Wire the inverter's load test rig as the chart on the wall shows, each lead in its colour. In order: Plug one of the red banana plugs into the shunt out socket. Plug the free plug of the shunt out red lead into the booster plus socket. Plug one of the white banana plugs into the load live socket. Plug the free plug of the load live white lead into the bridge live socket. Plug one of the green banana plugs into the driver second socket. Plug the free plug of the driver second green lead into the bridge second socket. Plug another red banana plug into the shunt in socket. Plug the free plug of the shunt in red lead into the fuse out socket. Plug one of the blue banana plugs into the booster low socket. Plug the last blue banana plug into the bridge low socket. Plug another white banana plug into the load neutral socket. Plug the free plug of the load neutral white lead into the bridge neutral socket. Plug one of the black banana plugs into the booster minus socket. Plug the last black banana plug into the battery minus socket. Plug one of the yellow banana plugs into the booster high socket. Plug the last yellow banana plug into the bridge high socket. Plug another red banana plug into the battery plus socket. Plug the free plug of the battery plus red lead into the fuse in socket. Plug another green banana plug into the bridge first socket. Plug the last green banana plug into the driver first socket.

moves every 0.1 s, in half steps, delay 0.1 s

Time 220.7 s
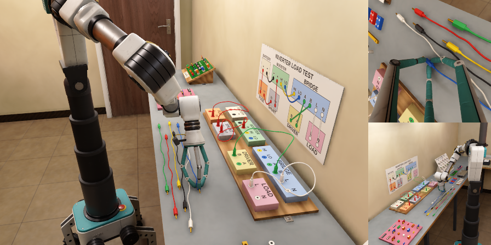C529 R514671448509587451485550585014t500483699i510504699m489504698e482550417

Rt500510497i487495496m512495496
R497498497t500510497i486494495m513494496
R497492497t500511497i485494495m515494495
R497482497t500512497i483493494m517493495
R497472497t500512496i482492493m518492493
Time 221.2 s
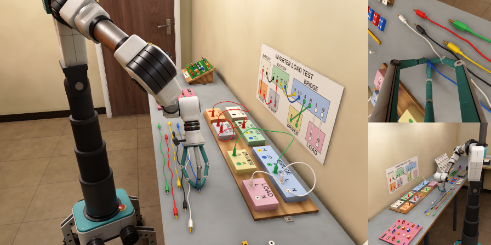C529 R514671448509586449485551584011t500486698i509504698m490504698e483551418

R497460500i480490491m520490491
R499454502t500510496i478490490m522489490
R499460502t500511496i477489489m523489489
Rt500512496i475489489m524489489
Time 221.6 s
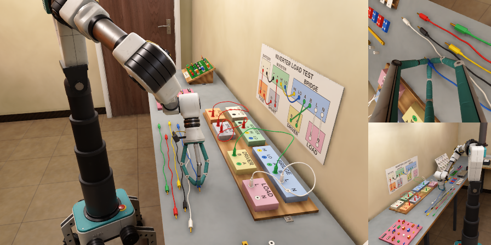C529 R514667447509586449485551584008t500489697i509504698m490504698e482549416

Rt500513496i474489488m526488488
hold
hold
R499492502
